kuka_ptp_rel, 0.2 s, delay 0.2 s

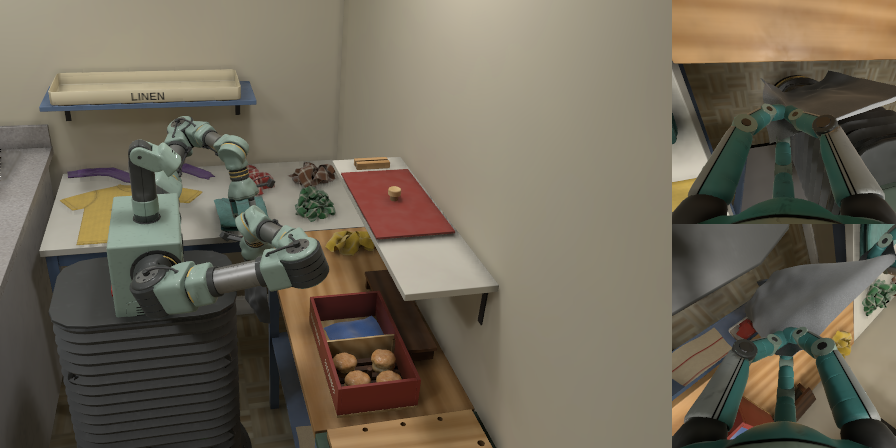R joints 111 24 -93 139 -114 61 -108, 314 60 140, 11 56 -82, 79 45 42, 0, tips 0 -4 147, 8 2 148, -5 7 148. L joints 140 74 -117 142 -98 94 -23, 314 273 141, 17 -21 -96, 47 -84 26, 0, tips 0 7 148, 7 -1 148, -8 -6 149. Torso joints 209. Base. Camera 127 -1540 1156, 22 85 -49, 97 -22 4

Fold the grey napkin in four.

R: PTP_REL {A1 -0.47, A2 0.32, A3 -0.91, A4 -0.78, A5 -0.89, A6 -0.15, A7 -0.73}
R: GRIP(32.3)
L: PTP_REL {A1 -1.33, A2 -0.50, A3 -0.36, A4 -0.85, A5 -1.04, A6 -1.36, A7 0.03}
L: GRIP(32.7)
